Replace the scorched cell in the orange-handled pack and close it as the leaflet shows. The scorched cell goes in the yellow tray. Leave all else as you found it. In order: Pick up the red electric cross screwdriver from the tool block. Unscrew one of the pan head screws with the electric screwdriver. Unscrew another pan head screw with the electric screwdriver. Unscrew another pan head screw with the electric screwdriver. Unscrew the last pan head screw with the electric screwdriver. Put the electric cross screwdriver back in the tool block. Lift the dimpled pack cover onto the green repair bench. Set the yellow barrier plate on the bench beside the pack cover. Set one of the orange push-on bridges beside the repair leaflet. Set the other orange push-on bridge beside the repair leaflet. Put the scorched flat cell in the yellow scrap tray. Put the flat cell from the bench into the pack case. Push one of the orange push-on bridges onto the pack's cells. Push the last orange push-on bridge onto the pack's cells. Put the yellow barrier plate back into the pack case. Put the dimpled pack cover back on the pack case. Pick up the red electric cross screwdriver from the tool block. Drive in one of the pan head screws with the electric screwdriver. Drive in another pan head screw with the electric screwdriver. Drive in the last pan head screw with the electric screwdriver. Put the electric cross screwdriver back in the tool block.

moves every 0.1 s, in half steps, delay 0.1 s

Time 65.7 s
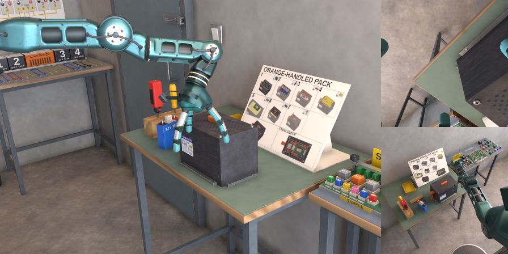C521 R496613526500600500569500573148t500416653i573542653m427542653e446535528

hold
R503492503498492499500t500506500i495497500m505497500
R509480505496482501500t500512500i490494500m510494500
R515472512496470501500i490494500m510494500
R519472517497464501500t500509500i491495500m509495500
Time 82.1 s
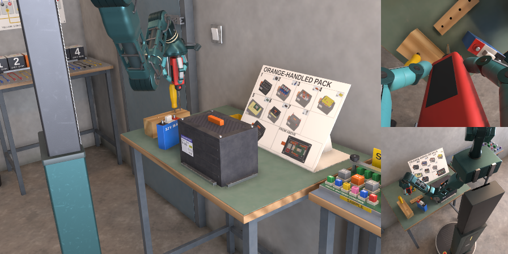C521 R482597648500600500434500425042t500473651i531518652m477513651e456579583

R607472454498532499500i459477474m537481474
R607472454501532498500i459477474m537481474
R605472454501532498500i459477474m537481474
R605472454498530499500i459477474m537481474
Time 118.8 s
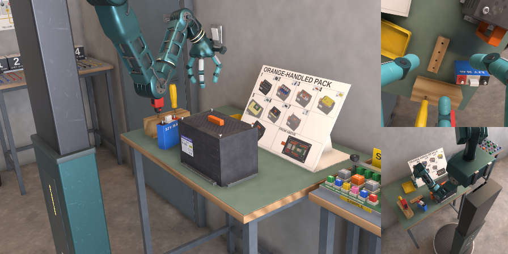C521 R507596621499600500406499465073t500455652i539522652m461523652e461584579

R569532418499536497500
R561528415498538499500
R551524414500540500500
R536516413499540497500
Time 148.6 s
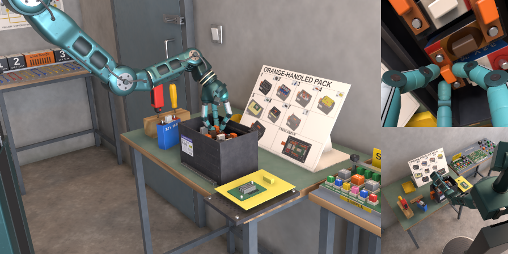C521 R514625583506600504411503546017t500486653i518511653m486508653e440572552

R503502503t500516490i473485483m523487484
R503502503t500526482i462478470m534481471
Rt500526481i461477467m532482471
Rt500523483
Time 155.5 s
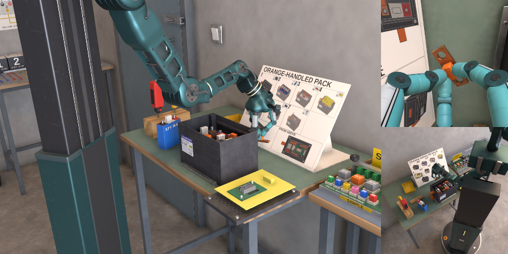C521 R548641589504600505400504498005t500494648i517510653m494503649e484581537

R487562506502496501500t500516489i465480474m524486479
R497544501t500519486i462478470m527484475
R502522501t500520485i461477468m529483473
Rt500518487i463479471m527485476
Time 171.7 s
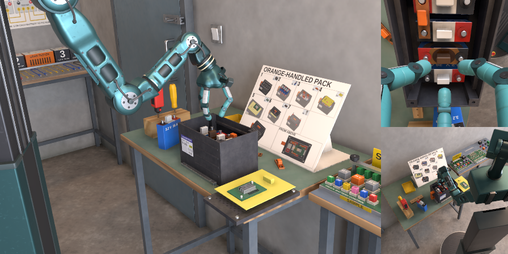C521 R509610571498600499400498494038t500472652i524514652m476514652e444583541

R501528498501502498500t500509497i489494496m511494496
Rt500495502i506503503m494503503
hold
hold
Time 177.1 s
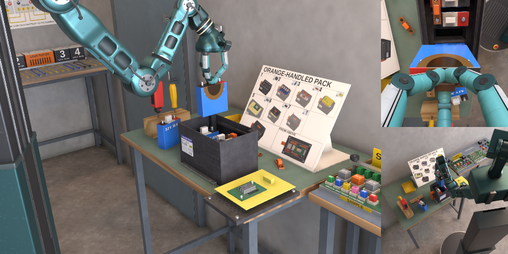C521 R511583576500600500400500499005t500494651i505503651m482511652e456574551

B519500518
R502496501 B533501535
B546503553
B556504563
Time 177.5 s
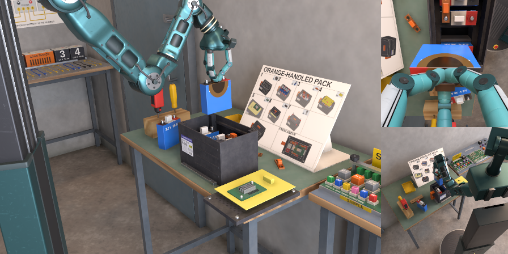C521 R518582584501600501400501492005t500494651i505503651m482511652e465574556

R506500506 B563505567
B566506569
B565506568
B561506561
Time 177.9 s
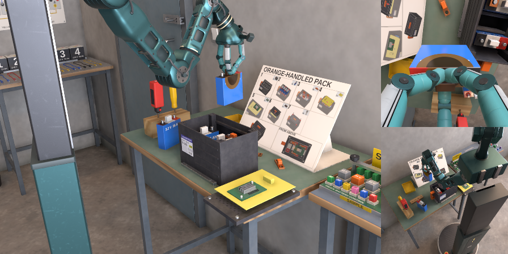C521 R531583612500600500403500474005t500494651i505503651m482511652e483574574

B556505553
B546504543
B534503530
R496492494 B519503516
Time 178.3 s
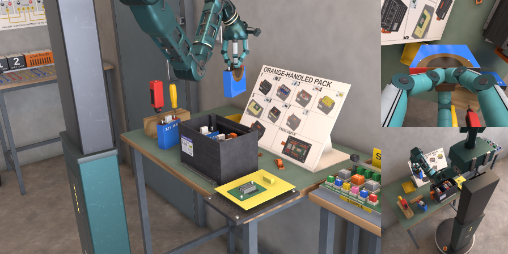C521 R537583632500600500407500463005t500494651i505503651m482511652e493574586

R494490492
hold
hold
hold
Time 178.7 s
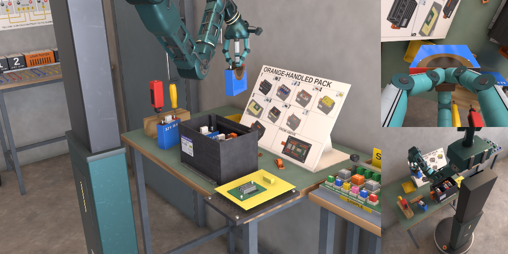C521 R537583633500600500408500461005t500494651i505503651m482511652e496574590

hold
hold
hold
hold
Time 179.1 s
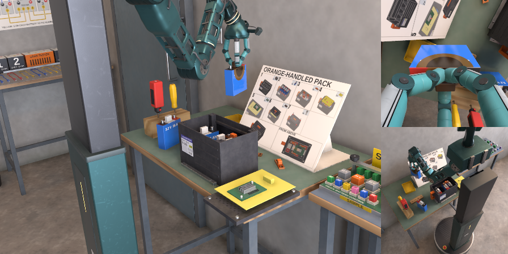C521 R538583634500600500408500461005t500494651i505503651m482511652e496574590

hold
R494512517 B500500500
R491534544500502500500
R488554564
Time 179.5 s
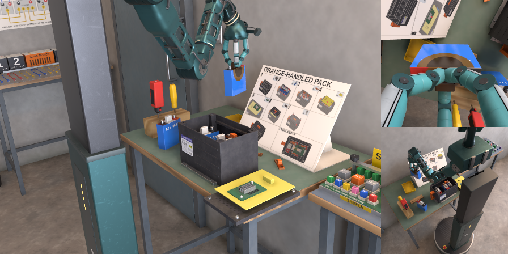C521 R537585636500600500408500461005t500494651i505503651m482511652e495574590

R490562573500502500500
R492566573502506501500
R493566569503510499500
R497570564503518499500
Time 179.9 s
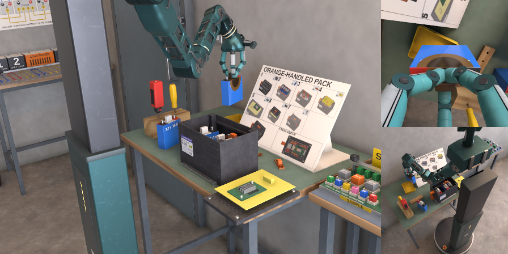C521 R535601653500600499406499465005t500494651i505503651m482511652e491573594

R499570559503524499500
R498564542503522499500
R498548525503514499500
R499526508
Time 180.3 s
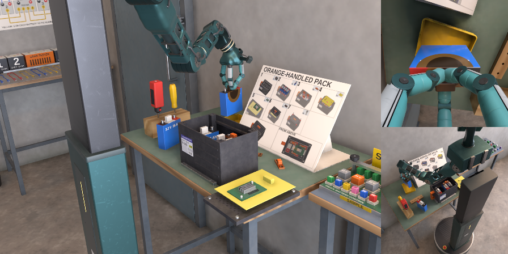C521 R535615661500600500403500478005t500494651i505503651m482511652e490570598

hold
hold
hold
hold
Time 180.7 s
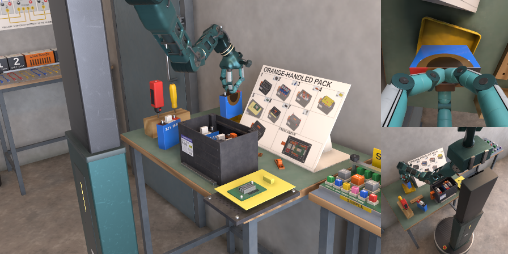C521 R535617662500600500402500479005t500494651i505503651m482511652e490569599

hold
hold
R500492500
hold
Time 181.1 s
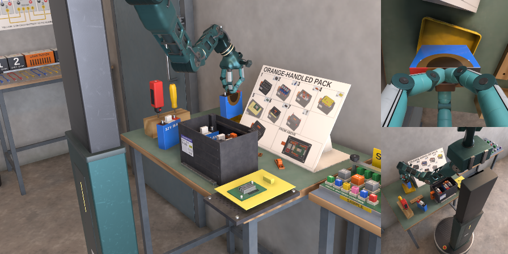C521 R535617662500600500402500479005t500494651i505503651m482511652e490569599

hold
R499494497
hold
R500504494499500502500
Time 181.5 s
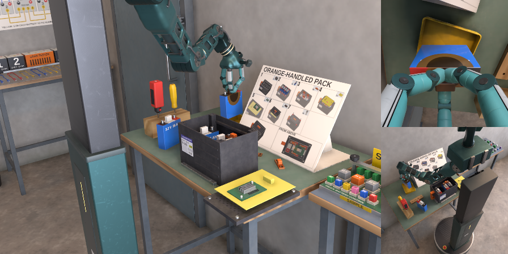C521 R535617662500600500402500479005t500494651i505503651m482511652e490569599

R502520488499500504500
R503534486499500504500
R501538492
R499532497
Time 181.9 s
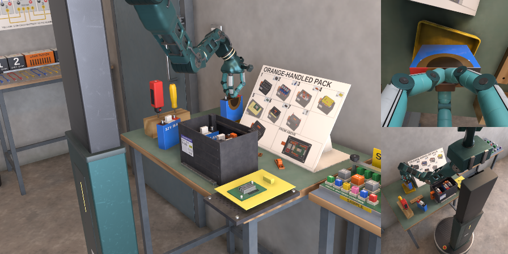C521 R535623660498600499402498479005t500494651i505503651m482511652e491570597

R498524499
R498514499
hold
hold
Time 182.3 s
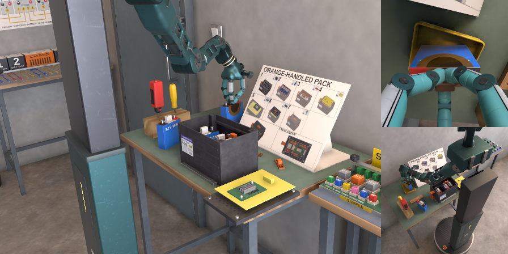C521 R535628660498600499402498479005t500494651i505503651m482511652e490570597

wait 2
R498498499t500494498i498499495m503498496
Rt500487500i508505500m492505498
Rt500485501
R501494498t500481503i509505499m491505498
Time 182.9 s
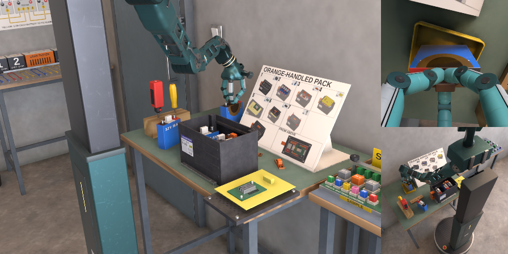C521 R535628660498600500402498479011t500490650i507504649m480512651e490570597

R499502497t500485502i509505499m493504501
Ri511506501m498501502
Rt500496500i514508503
R500500500i510506504
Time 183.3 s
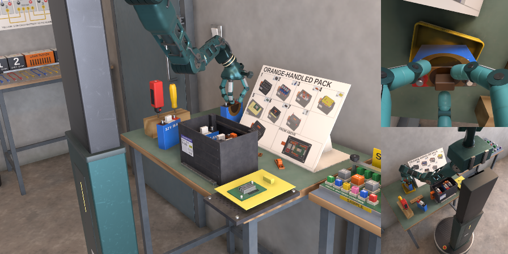C521 R535628660498600500402498479039t500470653i517510649m471517651e490570597

Ri506503502m502499501
hold
hold
R500476500t500502500i498499500m502499500
